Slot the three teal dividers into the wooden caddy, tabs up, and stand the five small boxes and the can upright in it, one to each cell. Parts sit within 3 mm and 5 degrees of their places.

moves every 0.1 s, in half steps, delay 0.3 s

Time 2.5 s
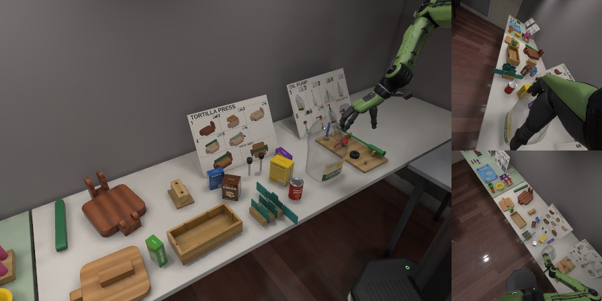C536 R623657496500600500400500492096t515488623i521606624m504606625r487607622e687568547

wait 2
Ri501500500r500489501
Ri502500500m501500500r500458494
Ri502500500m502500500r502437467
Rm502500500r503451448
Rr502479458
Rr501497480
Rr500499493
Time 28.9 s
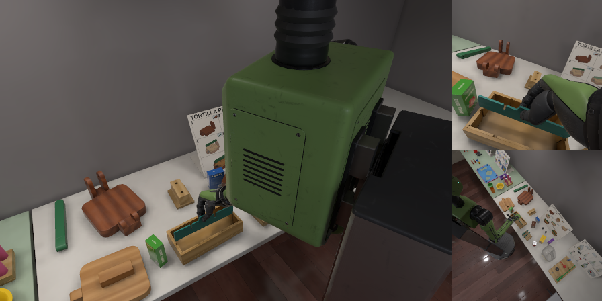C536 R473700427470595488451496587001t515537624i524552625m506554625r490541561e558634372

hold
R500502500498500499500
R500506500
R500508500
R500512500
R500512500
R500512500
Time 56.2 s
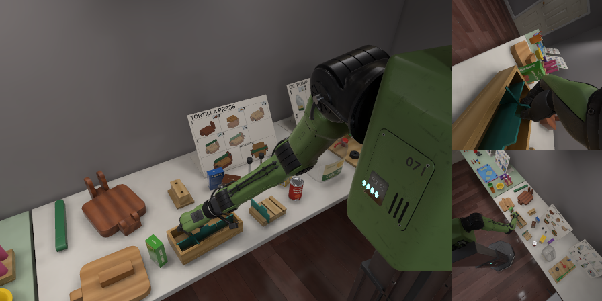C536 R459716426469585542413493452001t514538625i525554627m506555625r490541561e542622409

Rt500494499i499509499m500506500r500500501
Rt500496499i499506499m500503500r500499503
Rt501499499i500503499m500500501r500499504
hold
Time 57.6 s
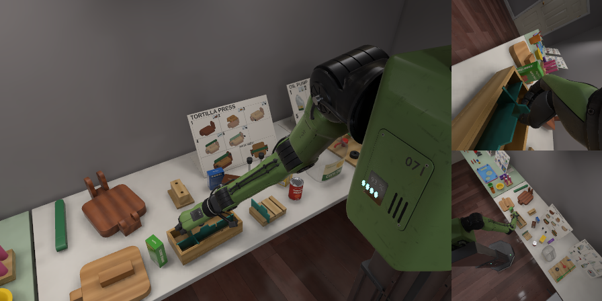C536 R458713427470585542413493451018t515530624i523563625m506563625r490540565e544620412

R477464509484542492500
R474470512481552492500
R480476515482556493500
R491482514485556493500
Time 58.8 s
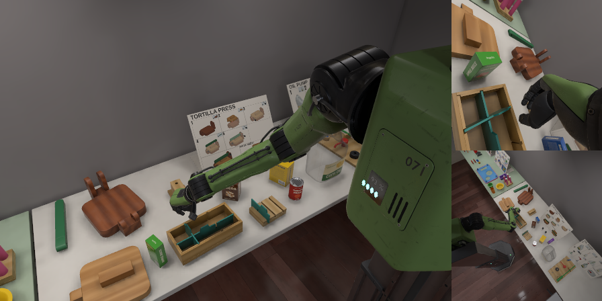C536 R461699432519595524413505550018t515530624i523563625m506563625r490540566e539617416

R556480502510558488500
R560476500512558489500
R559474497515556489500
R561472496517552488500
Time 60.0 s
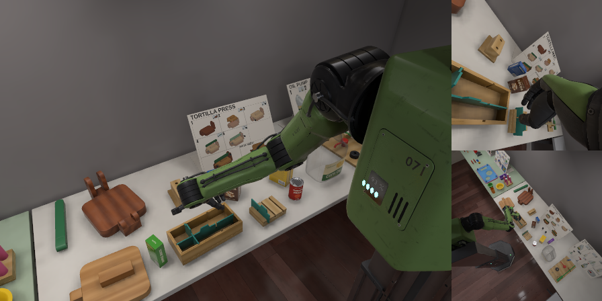C536 R489687430550586510490494599018t515530624i523563625m506563625r490540566e536620412

hold
B503500495
B509500484
B516500471
B522499460
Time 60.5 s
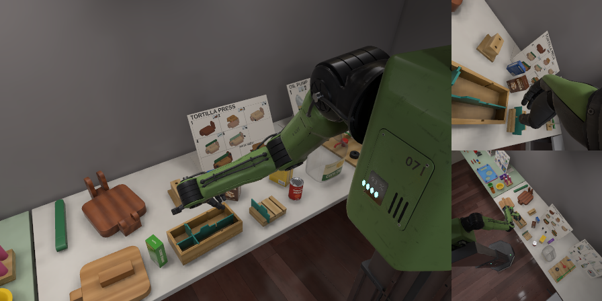C536 R489687431551586510490494599018t515530624i523563625m506563625r490540566e536620412

R498502499 B527499449
B532498441
R502500501 B536498433
R502500501 B540497426
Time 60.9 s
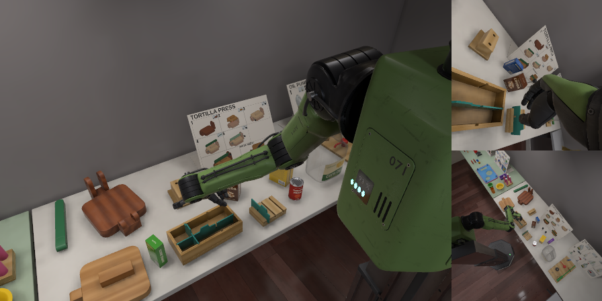C536 R492687436551586506499494600018t515530624i523563625m506563625r490540566e537620414

B543497422
R500500500500502500500 B545497420
B545497419
B544496418
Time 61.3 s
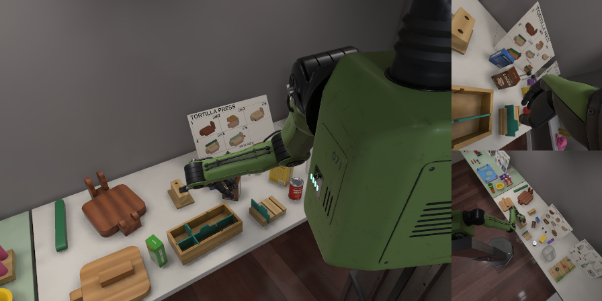C536 R501687448552586495519494598018t515530624i523563625m506563625r490540566e540620417

R502500501 B543497420
B540497427
B537497434
B533498440
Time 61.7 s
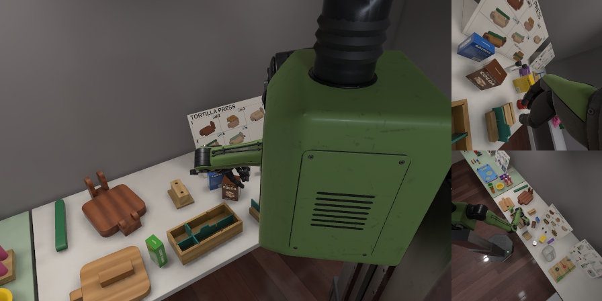C536 R513687459549585483543493590018t515530624i523563625m506563625r490540566e544620419

B528498451
B522499460
R501498498 B516499471
B510499482
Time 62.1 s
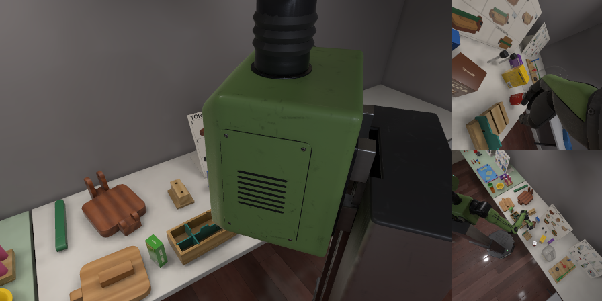C536 R524687465545585474559494581018t515530624i523563625m506563625r490540566e547620420

R498498499
hold
R500498500500498500500
hold
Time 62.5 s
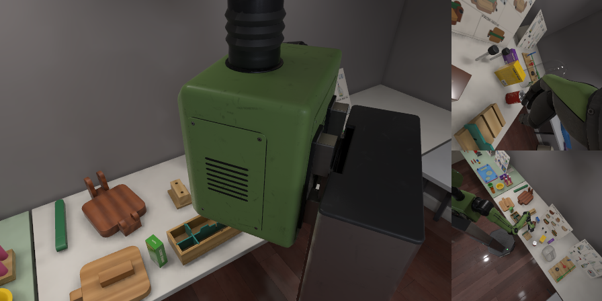C536 R528687467543585471565494576018t515530624i523563625m506563625r490540566e547620421

R500500500
hold
hold
hold
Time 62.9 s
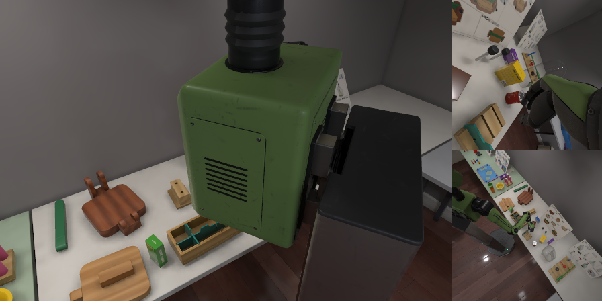C536 R528687467543586471564494577018t515530624i523563625m506563625r490540566e548620421

hold
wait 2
R499510489502504501500
R499522476502508504500
R503538456503516505500
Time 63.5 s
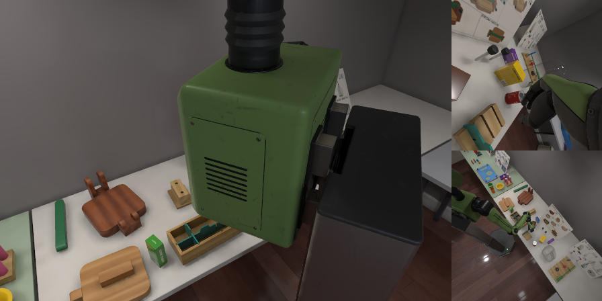C536 R529687467543586471564494577018t515530624i523563625m506563625r490540566e548620421

R504548441505520507500
R505554431505524507500
R502550434506524505500
R499540448505520504500
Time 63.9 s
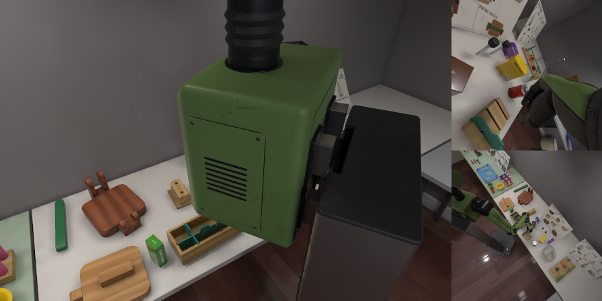C536 R529694459537588469572494570018t515530624i523563625m506563625r490540566e548623416

R499528463503512503500
R501514480
R501504493500502500500
hold
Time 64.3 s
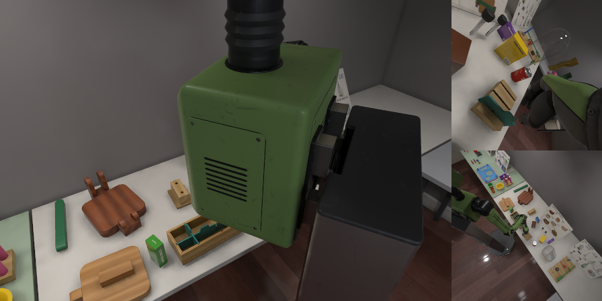C536 R529703448530590467581495559018t515530624i523563625m506563625r490540566e547626409

hold
hold
hold
hold
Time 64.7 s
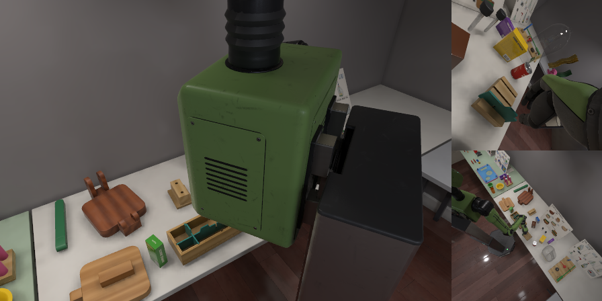C536 R529703447529590467581495558018t515530624i523563625m506563625r490540566e547627408

hold
R500508500499500502500
R497518500
R499530502497502503500
R499538502497502503500
R500536500497502503500
R500530500499502504500
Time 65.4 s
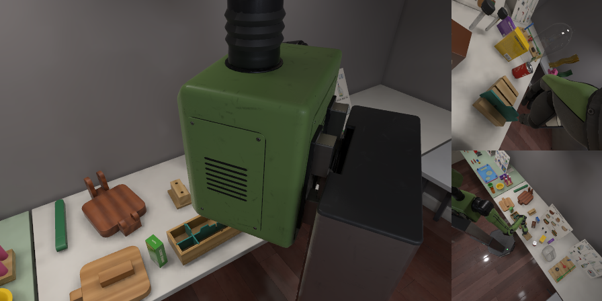C536 R528706447528590466581496558018t515530624i523563625m506563625r490540566e545627408

R500522500
R500516500499500502500
R500510500
R500504500
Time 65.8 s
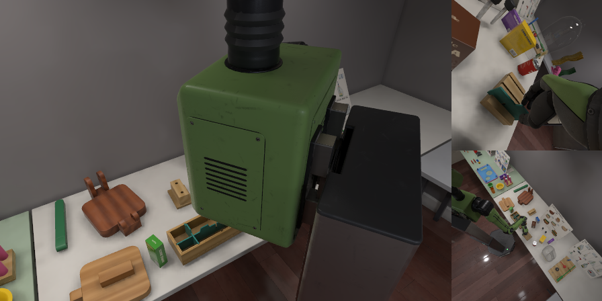C536 R528713447526590464582499557018t515530624i523563625m506563625r490540566e541628408

hold
hold
Rt500505500i500495500m500495500
hold
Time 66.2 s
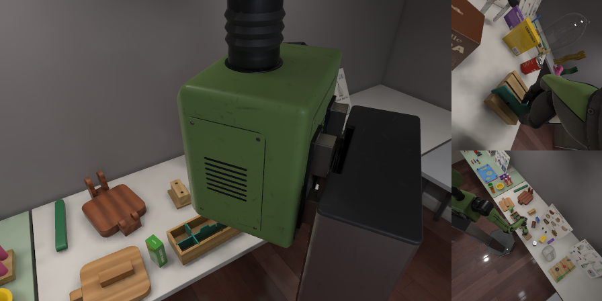C536 R528715447525590464582500557018t515530624i523563625m506563625r490540566e540629408

Rt500505500i500495500m500495500
Rt500504500i500495500m500495500
Rt500504500i500495500m500495500
Rt500504500i500494500m500495500
Rt500505500i500495500m500495500
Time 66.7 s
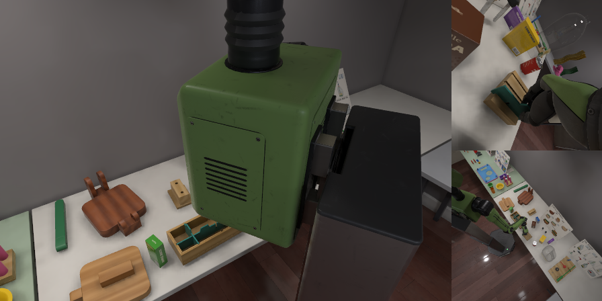C536 R528714447525590464582500557007t515535624i523558626m506558625r490540566e540629408

Rt500504499i500498499m500499499
Rt500505498r500501498
Rr500500497
Rm500498499r500500497
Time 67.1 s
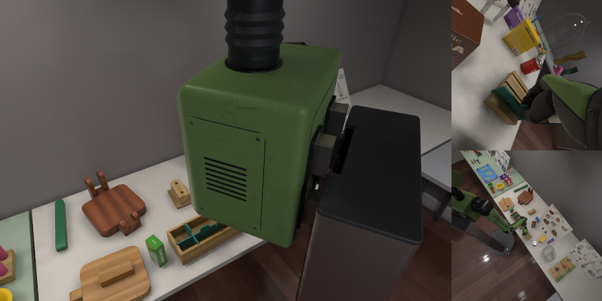C536 R528714447525590464582500557001t515537625i524553626m506553626r490540566e540628408

Rt500503499i499498499r500500497
hold
R498494499
R497484500501500498500
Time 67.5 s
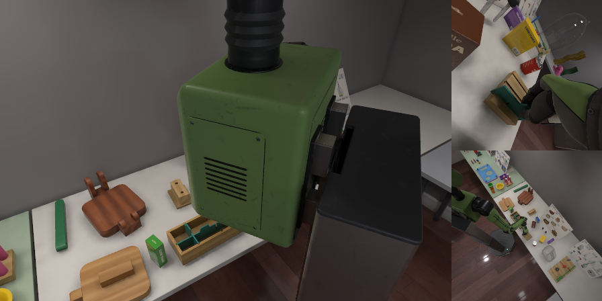C536 R528715447525590464582500557001t515538624i524554626m507554625r490540562e540629408

R499470502503500497500
R497458500504498495500
R488450508503490500500
R474446525501476506500
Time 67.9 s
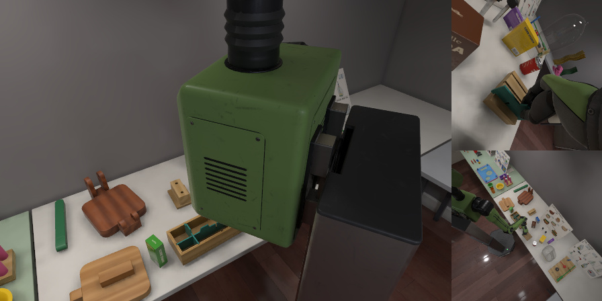C536 R528712447526590464582499557001t515538624i524554625m507554625r490541561e542628408

R457450545497464513500
R443460559496452517500
R435468566496446520500
R434468565498444519500
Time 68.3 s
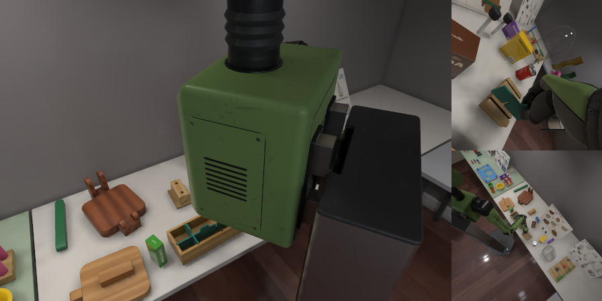C536 R525702451528591469575500566001t515538624i524554625m507554625r490541561e547626411

R436466559499442514500
R441468553500442510500
R447472545499442507500
R451474540500440503500
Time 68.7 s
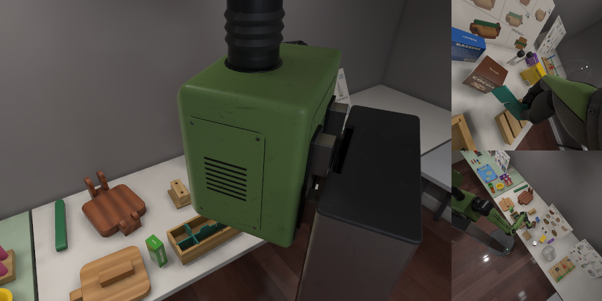C536 R512695465527594477544509589001t515538624i524554625m507554625r490541561e548623416

R455476536502440501500
R456476534504440498500
R459476531504442495500
R460476529506442492500
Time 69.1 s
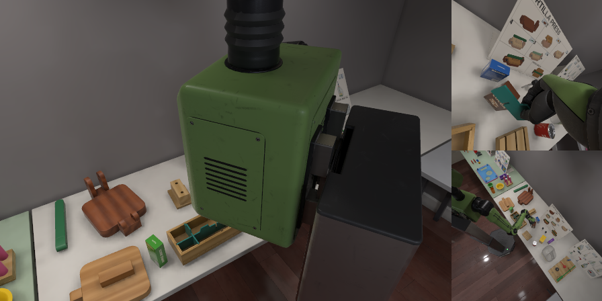C536 R501689475531594489503511599001t515538624i524554625m507554625r490541561e548620420

R460478529509442492500t501504499r500501500
R463478529510442490500
R464478528512444489500
R466476526514446486500
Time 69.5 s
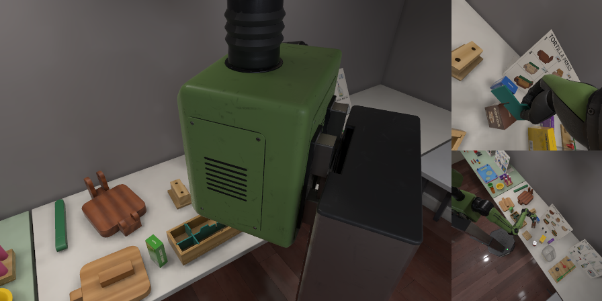C536 R493684482536593507462508592001t515538624i524554625m507554625r490541561e549619422

R469478521516450487500
R472480518513458490500
R479486513512468492500
R487490510509478495500
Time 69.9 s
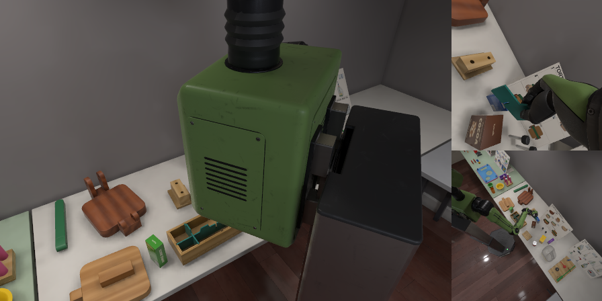C536 R485679489537588530429506571001t516538624i524554625m507554625r490542561e549617424

R493494505505486497500
hold
hold
hold
